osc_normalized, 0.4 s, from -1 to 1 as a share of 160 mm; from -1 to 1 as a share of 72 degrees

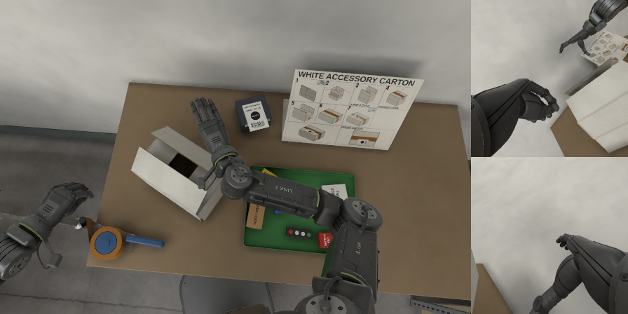R 561 -99 359, 70 12 -71, 70 12 71, 81, tips 12 -31 88, 17 110 90, 3 111 91, -10 111 88, -26 105 70. L 450 225 352, 36 -32 -88, -65 58 -48, 0, tips 13 -45 102, 22 -40 102, 3 -40 103, -11 -43 103, -24 -44 92. Base. Camera 219 -104 1066, 31 -8 -95, -25 -97 0

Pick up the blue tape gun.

[0.000, -0.003, 0.000, 0.000, 0.000, 0.000, -1.00, 0.000, 0.000, 0.000, 0.000, 0.000, 0.000, 0.000, 0.000, 0.000, 0.000, 0.000, 0.000, 0.000, 0.000, 0.000, 0.001, -0.002, 0.000, 0.000, 0.000, 0.000, 1.00, 0.000, 0.000, 0.000, 0.000, 0.000, 0.000, 0.000, 0.000, 0.000, 0.000, 0.000, 0.000, 0.000, 0.000, 0.000, 0.013, 0.007, 0.040]
